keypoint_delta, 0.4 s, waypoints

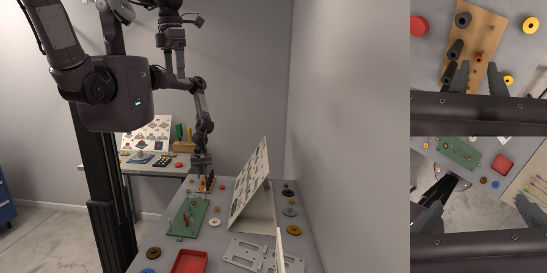R -92 16 697, 0 100 1, 40 1 -92, 110. L -45 560 1079, 0 100 0, -100 0 -4, 27. Base. Camera 622, -2 30 95, 100 5 0

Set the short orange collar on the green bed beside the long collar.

R500500500 L501532500498499500498500500
